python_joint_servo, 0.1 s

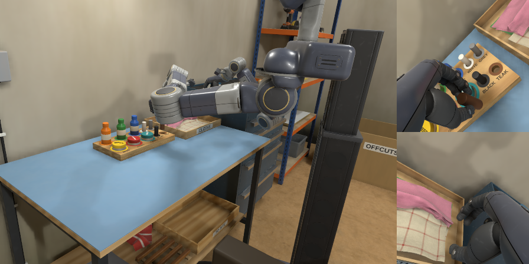R joints 66 43 -40 113 24 -94 17, 476 -425 186, 18 -8 -98, 89 -41 20, 40, tips 14 19 124, 24 74 125, 6 74 125, -10 40 66, -21 39 60. L joints 8 79 -79 75 53 -69 43, 572 -75 131, 0 0 -100, -90 44 0, 12, tips 16 -31 124, 24 -59 125, 6 -56 125, -10 -43 56, -22 -42 51. Torso joints 537. Base. Camera 17 983 501, 32 -89 -33, -93 -36 7
right.servo_j([1.155, 0.751, -0.703, 1.976, 0.415, -1.642, 0.294])
right.gripper.move(0.040)
right.move_thumb(0.014, 0.019, 0.124)
right.move_index(0.024, 0.074, 0.125)
right.move_middle(0.006, 0.074, 0.125)
right.move_ring(-0.010, 0.040, 0.066)
right.move_little(-0.021, 0.039, 0.060)
left.servo_j([0.131, 1.383, -1.387, 1.308, 0.917, -1.201, 0.748])
left.gripper.move(0.012)
left.move_thumb(0.016, -0.031, 0.124)
left.move_index(0.024, -0.059, 0.125)
left.move_middle(0.006, -0.056, 0.125)
left.move_ring(-0.010, -0.043, 0.056)
left.move_little(-0.022, -0.042, 0.051)
torso.move(0.537)
base.move(0.000, 0.000, 0.000)

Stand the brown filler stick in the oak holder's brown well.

right.move_thumb(0.015, 0.019, 0.124)
left.servo_j([0.024, 1.403, -1.384, 1.159, 0.942, -1.146, 0.688])
left.gripper.move(0.000)
left.move_thumb(0.016, -0.043, 0.121)
left.move_index(0.023, -0.052, 0.123)
left.move_middle(0.006, -0.052, 0.123)
left.move_ring(-0.011, -0.043, 0.056)
left.move_little(-0.021, -0.042, 0.051)
base.move(0.000, 0.000, 0.001)
